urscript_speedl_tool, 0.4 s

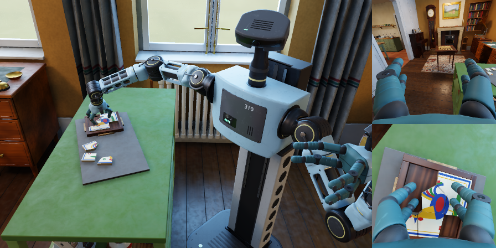R -431 823 1334, -10 91 41, 82 -16 55, 66, tips 19 -41 132, 19 41 131, -19 41 131, -19 -41 131. L 273 403 461, -98 7 -18, -18 7 98, 112, tips 19 66 131, 19 -66 131, -19 -66 131, -19 66 131. Base. Camera 1644, 1 54 84, 100 -2 0

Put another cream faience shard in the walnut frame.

speedl(in_tool([0.000, -0.004, -0.056, 0.02, 0.03, 0.04]), a=5) # right
rq_move(105) # right
set_thumb([0.000, 0.000, 0.000]) # right
set_index([0.000, 0.000, 0.000]) # right
set_middle([0.000, 0.000, 0.000]) # right
set_ring([0.000, 0.000, 0.000]) # right
speedl(in_tool([0.000, 0.000, 0.000, 0.00, 0.00, 0.00]), a=5) # left
rq_move(0) # left
set_thumb([0.000, 0.000, 0.000]) # left
set_index([0.000, 0.000, 0.000]) # left
set_middle([0.000, 0.000, 0.000]) # left
set_ring([0.000, 0.000, 0.000]) # left
set_base([0.000, 0.000, 0.000])
